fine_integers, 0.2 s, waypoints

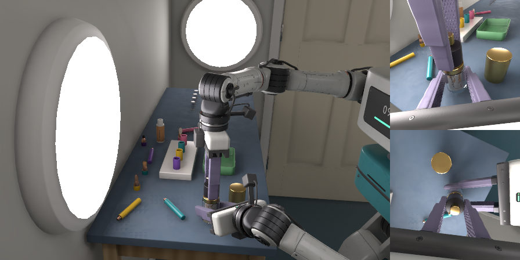R 560 -17 89, 0 0 -100, -2 100 0, 38. L 563 -26 26, 32 -85 -42, -93 -36 0, 43. Base. Camera 703 761 590, -12 -91 -40, -99 12 2
55994,-1695,8878,-353,31385,56,3789,56257,-2563,2593,18360,-12651,11765,4334,0,0,0

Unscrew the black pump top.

55903,-1735,8984,-685,31402,-3,4889,56293,-2624,2613,18382,-12668,11736,3345,-8,-9,-3
